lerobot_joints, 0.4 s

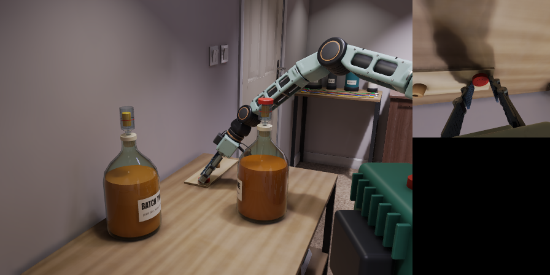R joints 28 74 28 67 -2 18 -49, 774 -71 36, 52 24 -82, -42 91 0, 43. Torso joints 392. Base. Camera 47 1016 579, 53 -80 -29, -83 -55 -1
{"j1.pos": 27.9, "j2.pos": 73.6, "j3.pos": 27.6, "j4.pos": 66.7, "j5.pos": -1.5, "j6.pos": 17.6, "j7.pos": -48.9, "grip.pos": 31, "t1.pos": 392.1, "forward.pos": 0.0, "left.pos": 0.0, "turn_left.pos": 0.0}

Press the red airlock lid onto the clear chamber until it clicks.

{"j1.pos": 28.0, "j2.pos": 71.5, "j3.pos": 27.5, "j4.pos": 68.2, "j5.pos": -1.3, "j6.pos": 18.1, "j7.pos": -48.2, "grip.pos": 23, "t1.pos": 392.1, "forward.pos": 0.0, "left.pos": -0.1, "turn_left.pos": 0.0}
